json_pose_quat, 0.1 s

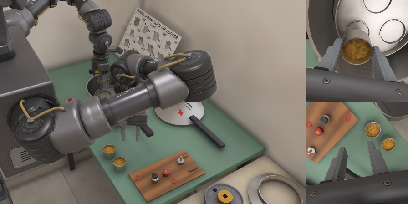R 360 -140 197, 0 0 -100, -85 53 0, 35. L 440 263 156, 0 0 -100, -24 -97 0, 50. Base. Camera -13 -851 988, 42 66 -62, 85 -52 3
{"right": {"position": [0.360, -0.140, 0.197], "rotation": [0.001, -0.486, 0.874, -0.001], "gripper": 0.035}, "left": {"position": [0.440, 0.263, 0.156], "rotation": [0.001, 0.993, -0.121, 0.002], "gripper": 0.050}, "base": [0.000, 0.000, 0.000]}

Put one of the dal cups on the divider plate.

{"left": {"position": [0.440, 0.262, 0.154], "gripper": 0.044}}
